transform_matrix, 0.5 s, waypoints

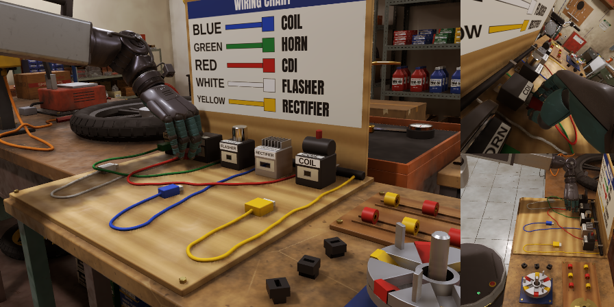R 666 -295 33, 10 -8 -99, -28 -96 5, 23, tips 15 29 122, 21 67 123, 3 67 123, -12 55 119, -28 63 108. Camera -24 -729 237, 87 43 -26, 43 -90 -5
matrix: 0.955 -0.281 0.100 0.666 -0.274 -0.959 -0.077 -0.295 0.117 0.046 -0.992 0.033; gripper: 0.023; thumb: 0.015 0.029 0.122; index: 0.021 0.067 0.123; middle: 0.003 0.067 0.123; ring: -0.012 0.055 0.119; little: -0.028 0.063 0.108

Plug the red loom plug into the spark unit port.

matrix: 0.946 -0.308 0.097 0.678 -0.301 -0.950 -0.080 -0.298 0.117 0.047 -0.992 0.033; gripper: 0.009; thumb: 0.016 0.055 0.112; index: 0.020 0.051 0.119; middle: 0.004 0.053 0.118; ring: -0.012 0.054 0.118
